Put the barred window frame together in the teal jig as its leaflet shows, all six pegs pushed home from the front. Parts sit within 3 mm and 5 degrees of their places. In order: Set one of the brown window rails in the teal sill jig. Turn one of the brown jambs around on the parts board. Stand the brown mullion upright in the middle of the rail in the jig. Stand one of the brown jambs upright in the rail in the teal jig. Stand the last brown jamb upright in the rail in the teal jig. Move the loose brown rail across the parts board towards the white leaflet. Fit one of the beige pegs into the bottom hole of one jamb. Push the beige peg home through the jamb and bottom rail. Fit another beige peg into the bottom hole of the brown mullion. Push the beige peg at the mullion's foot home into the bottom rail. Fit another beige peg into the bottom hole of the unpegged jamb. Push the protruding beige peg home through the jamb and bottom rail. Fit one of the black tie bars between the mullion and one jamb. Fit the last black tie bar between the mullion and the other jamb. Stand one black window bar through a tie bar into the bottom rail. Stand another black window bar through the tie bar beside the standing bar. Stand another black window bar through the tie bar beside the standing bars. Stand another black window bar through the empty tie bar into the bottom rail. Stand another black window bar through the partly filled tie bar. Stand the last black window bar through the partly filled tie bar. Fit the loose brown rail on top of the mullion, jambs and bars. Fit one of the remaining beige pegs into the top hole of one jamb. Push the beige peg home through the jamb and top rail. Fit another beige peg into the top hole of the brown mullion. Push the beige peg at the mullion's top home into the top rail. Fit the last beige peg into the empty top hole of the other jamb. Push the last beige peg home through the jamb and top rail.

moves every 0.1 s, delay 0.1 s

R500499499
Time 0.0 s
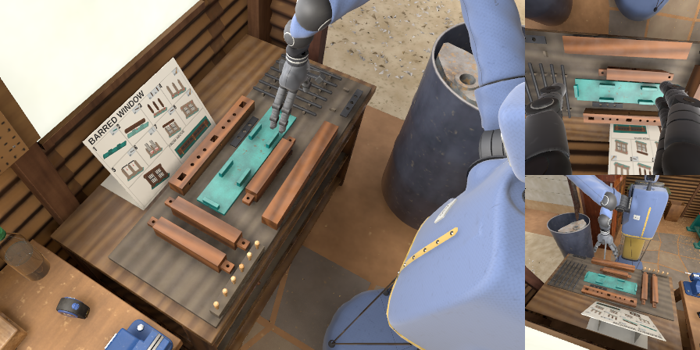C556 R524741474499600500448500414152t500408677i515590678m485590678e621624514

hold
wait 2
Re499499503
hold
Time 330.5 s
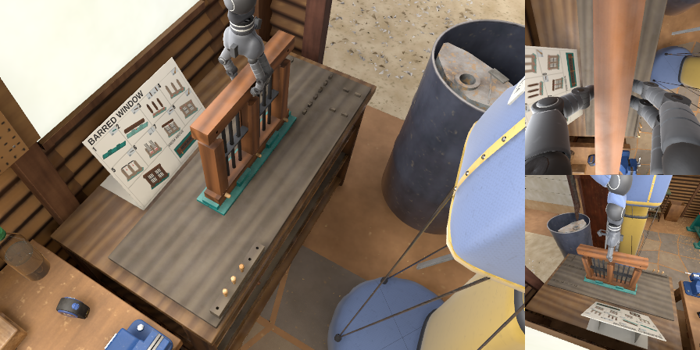C556 R489713472501600501585500447050t500463676i515536678m485535678e570585527

hold
R501496498
R500497498
R500499498e497501498
R500501498e498501499
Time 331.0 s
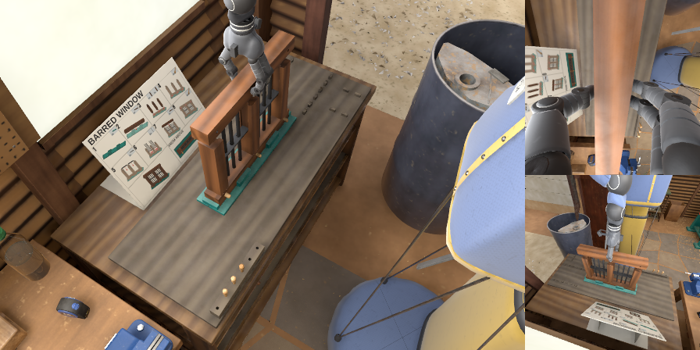C556 R489713472501600501585500447050t500463676i515536678m485535678e570585527

R500502499e499503500
R501502499e499505500
R501502498e499504500
R500502498
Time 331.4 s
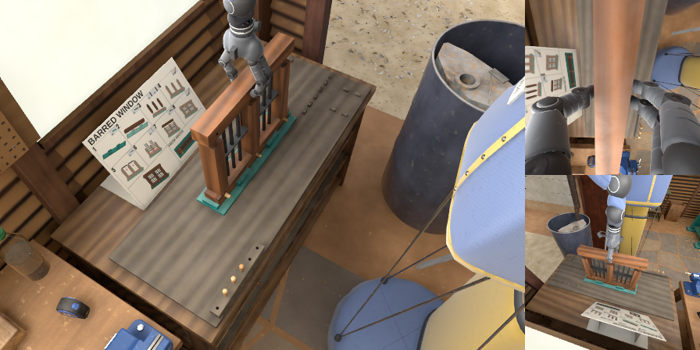C556 R489715472501600501585499447050t500463676i515536678m485535678e569585526

R500502498
R501502498
R501502499
R501502499
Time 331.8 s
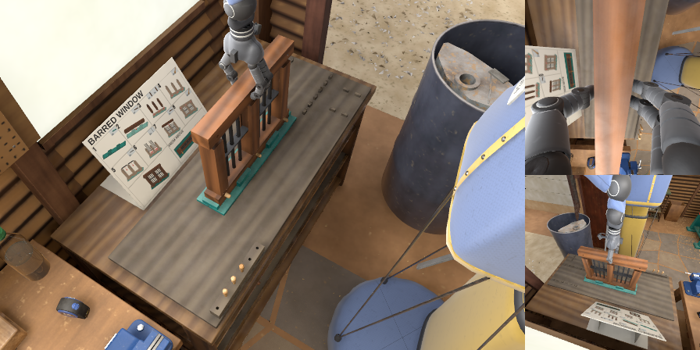C556 R489718472501600501585500447050t500463676i515536678m485535678e569587526

R501502498
R500503498
R500503499
R501502499
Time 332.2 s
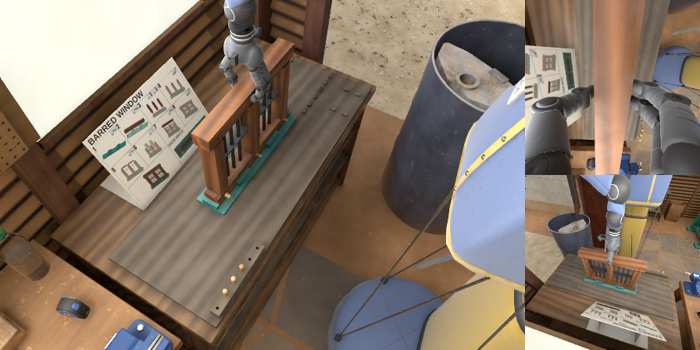C556 R489720472501600501585499447050t500463676i515536678m485535678e568588526

R501502499
R501502499
R501502498
hold
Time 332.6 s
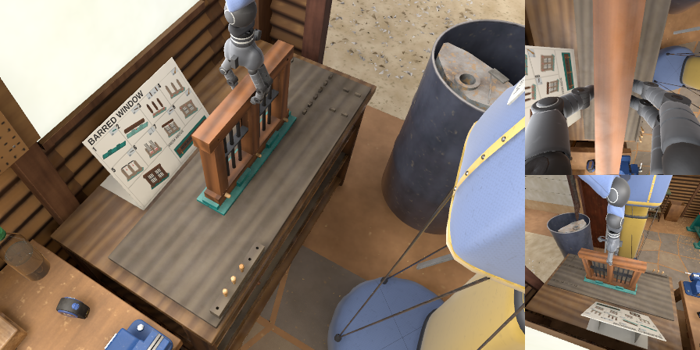C556 R489722472501600501585500447050t500463676i515536678m485535678e568589526

R500497499
hold
hold
R501497498
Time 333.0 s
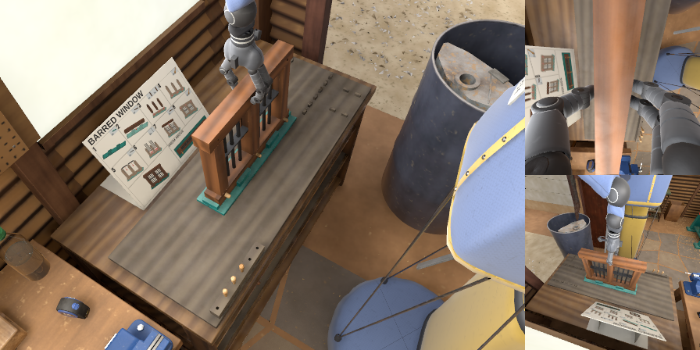C556 R489722472501600501585499447050t500463676i515536678m485535678e568590526

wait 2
R501499499t500522494i500482496m500482496
Rt500509498i500492499m500493499
Rt500499500i500501500m500501500
Rt500498500i500502500m500502500
Rt500497500i500503500m500503500
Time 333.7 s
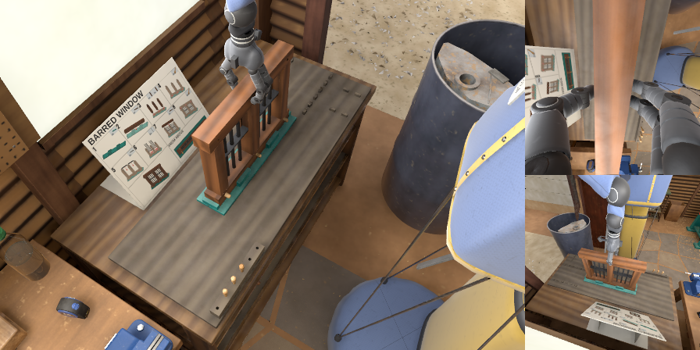C556 R489722472501600501585500447053t500461676i515537678m485537678e568590526

R500499498t500497500i500503500m500503500
R500499498t500491500i500508500m500509500
Rt500493500m500508500
Rt500495500
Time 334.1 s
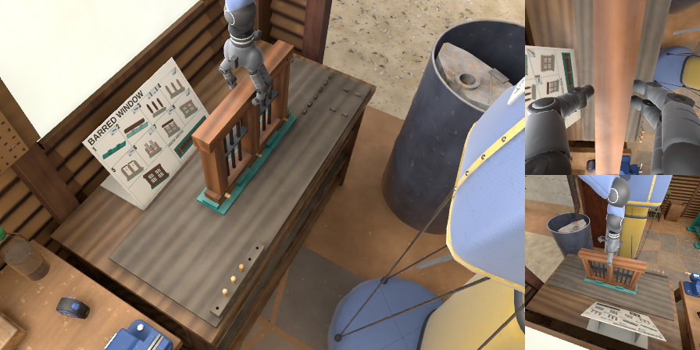C556 R489722472501600501585500447065t500455676i515543678m485543678e568590526

Rm500502500
hold
R501491498i500501500
R501482498
R500474498
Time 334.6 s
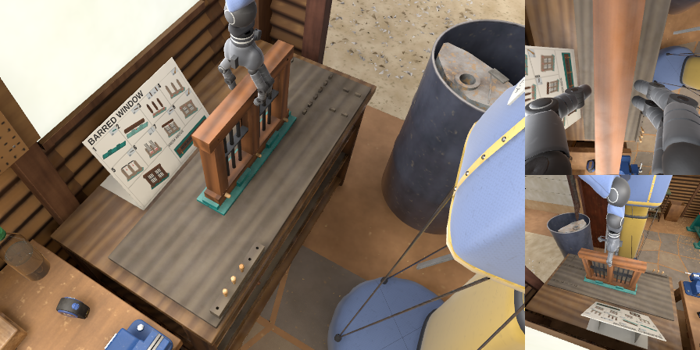C556 R489721472501600501585500447071t500452676i515546678m485546678e568589526

R500470498
R501473498
R500479498
R500488498
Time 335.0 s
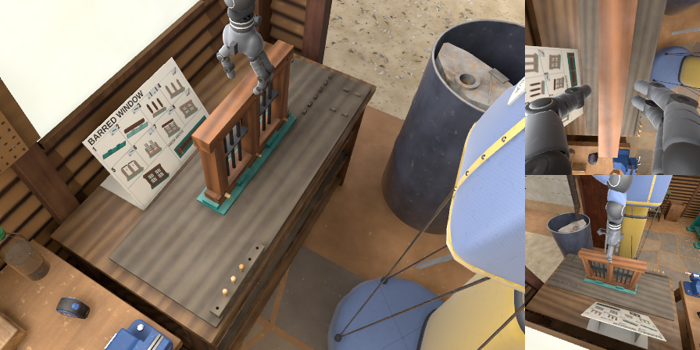C556 R489710472501600501585500447072t500452676i515546678m485546678e571583527

Re499498499
hold
hold
R503498491499505499500t500502500i500497500m500497500
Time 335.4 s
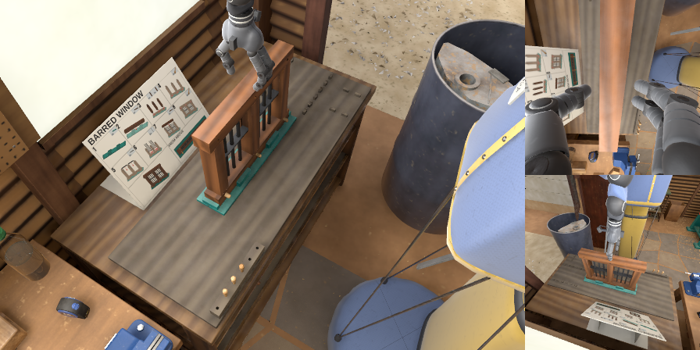C556 R489707472501600501585500447072t500452676i515546678m485546678e571581526

R505498482497510498500t500511500i500489500m500489500
R508499473495517497500t500512500i500488500m500488500
R510501466493523496500t500512500i500488500m500488500
R510504461493526495500t500512500i500487500m500487500e496518501
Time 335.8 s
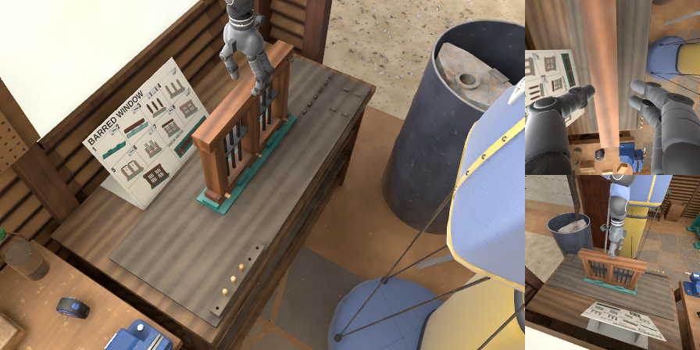C556 R491707465504600496576495435055t500461677i515538678m485538678e570584526

R509507458492527494500t500512500i500487500m500487500e494519499
R507511457492528493500t500505500i500497500m500497500
R506516458492529493500t500507498i500494498m500494498
R504521459492529493500t500503500i500496500m500496500
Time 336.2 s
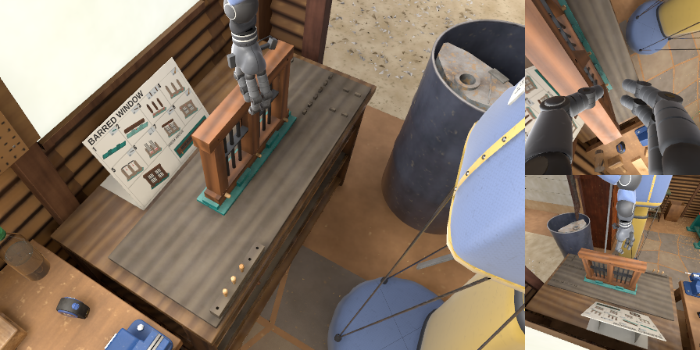C556 R495710447508598483543481412029t500474677i515525678m485525678e567592526

R503525459492529493500t500505499i500495499m500495499
R501529459491528493500t500513496i500489497m500489497
R499534459491528493500t500501500i500499500m500498500e500546500
R498538460491528492500t500506498i500494498m500494498e502547499
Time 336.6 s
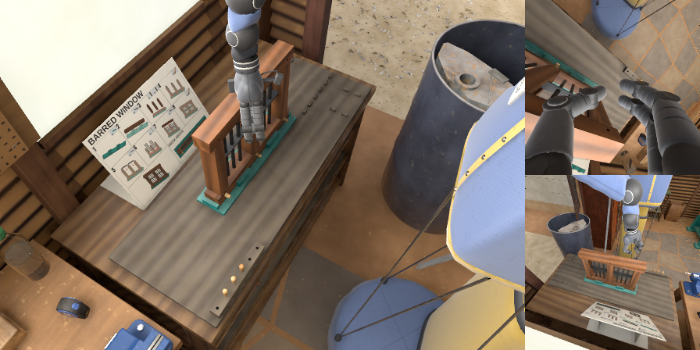C556 R496721429508594468499468405015t500481675i515519677m485519677e565609526

R497540461491528492500t500494503i500504502m500504502
R496541462490528492500
R497540462489528492500t500495502
R497540463489527492500
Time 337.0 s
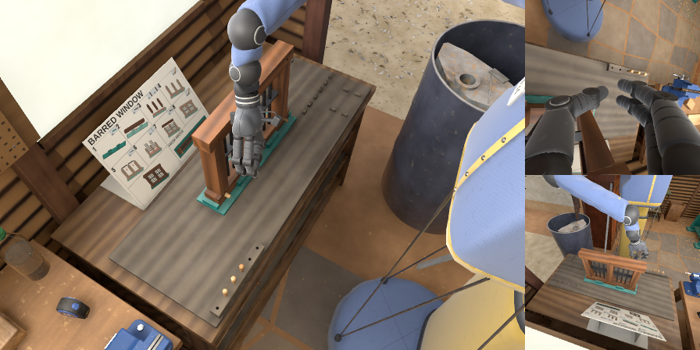C556 R494739412504588453456459420016t500480676i515519677m485519678e565630524

R497540464489527491500e515555494
R497539464488527491500e519555493
R497539465487526491500e523557492
R498538467485526491500e527558491
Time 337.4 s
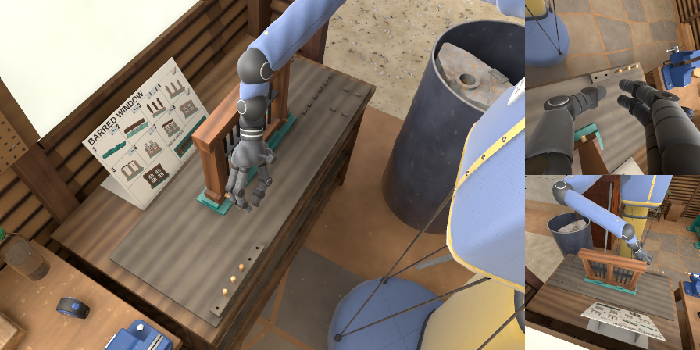C556 R492756396495579440423458451019t500478676i515520678m485520678e570654521

R498536469485525492500
R497534469488520494500
R495532470491514496500
R494524475494508498500
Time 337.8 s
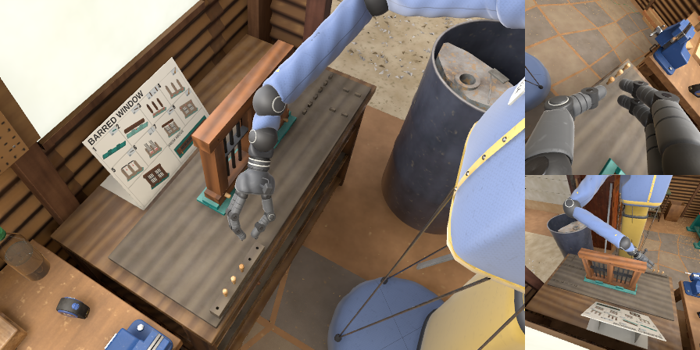C556 R491772382482568429407464489019t500478676i515520678m485520678e579677515

R496516483
R498507491
hold
hold
